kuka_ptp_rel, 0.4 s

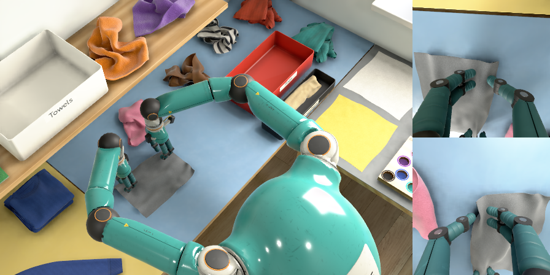R joints 116 38 -86 67 -82 82 54, 601 -54 32, -4 1 -100, -100 0 4, 19, tips 0 -19 145, 12 17 147, -12 17 146. L joints 114 48 -86 73 -82 81 51, 605 121 33, -3 0 -100, 100 1 -3, 20, tips 0 19 146, 12 -18 147, -12 -17 147. Torso joints 357. Base. Camera -251 590 1614, 40 -41 -82, -75 -65 -4

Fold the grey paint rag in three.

R: PTP_REL {A1 0.70, A2 0.80, A3 0.28, A4 1.07, A5 0.06, A6 0.34, A7 0.48}
R: GRIP(26.7)
R: SET_thumb({thumb_x 0.0, thumb_y -3.9, thumb_z 0.0})
R: SET_index({index_x 0.0, index_y 3.5, index_z 0.1})
R: SET_middle({middle_x 0.0, middle_y 3.8, middle_z 0.1})
L: PTP_REL {A1 0.77, A2 0.58, A3 0.23, A4 0.90, A5 -0.01, A6 0.49, A7 0.53}
L: GRIP(27.0)
L: SET_thumb({thumb_x 0.0, thumb_y 3.8, thumb_z 0.1})
L: SET_index({index_x 0.0, index_y -3.5, index_z -0.3})
L: SET_middle({middle_x 0.0, middle_y -5.2, middle_z -0.4})
